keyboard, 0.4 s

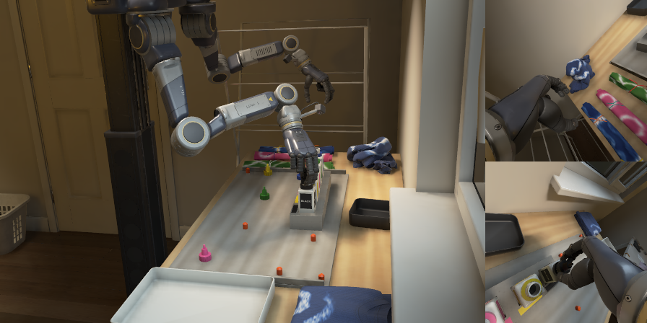R 150 525 1399, 0 100 0, 32 0 -95, 22, tips 15 27 124, 23 64 126, 6 64 125, -10 43 56, -22 42 51. L 268 447 2052, 0 100 0, -89 0 47, 60, tips 15 -9 124, 24 -84 125, 7 -84 125, -10 -40 66, -22 -39 60. Base. Camera 674, -2 32 95, 100 5 0

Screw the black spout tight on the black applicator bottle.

R> q12 z8 thumb -3 -34 11 index 2 22 7 middle 0 16 6
